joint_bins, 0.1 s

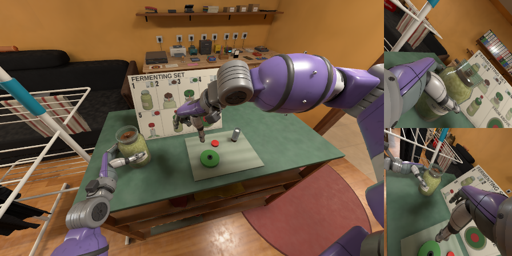R joints 114 65 -87 132 -113 60 -141, 445 -136 177, 1 1 -100, 83 55 2, 64, tips 15 -7 124, 15 100 125, 6 44 74, -10 40 66. L joints 20 11 -11 112 31 -22 65, 529 65 91, 50 -86 -14, -86 -50 0, 92, tips 15 5 125, 21 -103 125, 4 -101 126, -13 -100 121. Torso joints 426. Base. Head -23 44. Camera 164 -31 491, 66 -27 -70, -38 -92 0

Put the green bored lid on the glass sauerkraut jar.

119 143 125 131 123 118 118 169 128 128 128 128 128 128 128 128 128 128 128 128 128 128 128 128 128 128 128 200 128 128 128 128 128 128 128 128 128 128 128 128 128 128 128 128 128 128
